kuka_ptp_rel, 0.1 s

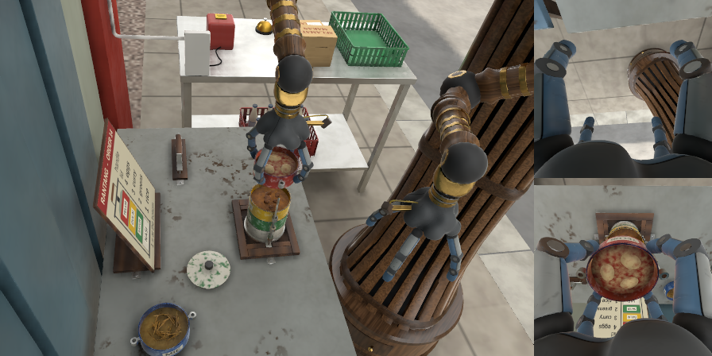R joints 70 90 -115 118 78 -68 45, 547 -384 272, -1 -1 -100, 99 11 -1, 113, tips 0 -68 178, 67 -1 179, 0 65 178, -66 -1 179. L joints -93 53 95 118 -54 -103 68, 498 8 248, 0 0 -100, 0 -100 0, 195, tips 0 110 179, 110 0 179, 0 -110 179, -110 0 179. Torso joints 519. Base. Camera 1233 44 1032, -59 -39 -71, -64 75 13

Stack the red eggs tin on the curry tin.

R: PTP_REL {A1 -0.23, A2 -0.81, A3 -0.66, A4 -0.51, A5 -0.91, A6 0.28, A7 0.13}
R: GRIP(98.4)
